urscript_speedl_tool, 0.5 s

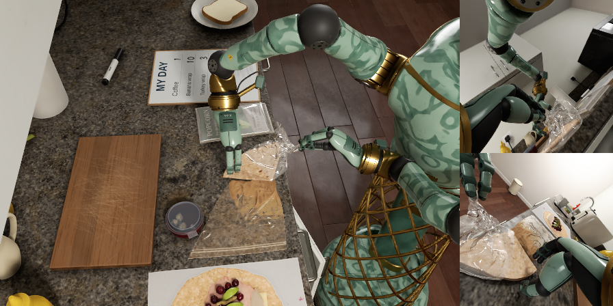R -10 747 585, 0 100 0, 6 0 -100, 45, tips 12 11 104, 18 68 105, 3 69 105. L 141 720 595, -84 48 24, 46 87 -14, 0, tips 13 -38 105, 18 -46 107, 3 -40 105. Camera 779, -2 78 62, 100 2 0

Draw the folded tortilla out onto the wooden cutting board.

speedl(in_tool([0.002, 0.003, 0.024, 0.00, -0.01, 0.00]), a=5) # right
rq_move(111) # right
set_thumb([0.000, 0.000, 0.000]) # right
set_index([0.000, 0.000, 0.000]) # right
set_middle([0.000, 0.000, 0.000]) # right
speedl(in_tool([0.000, 0.000, 0.000, 0.00, 0.00, 0.00]), a=5) # left
rq_move(255) # left
set_thumb([0.000, 0.000, 0.000]) # left
set_index([0.000, 0.000, 0.000]) # left
set_middle([0.000, 0.000, 0.000]) # left
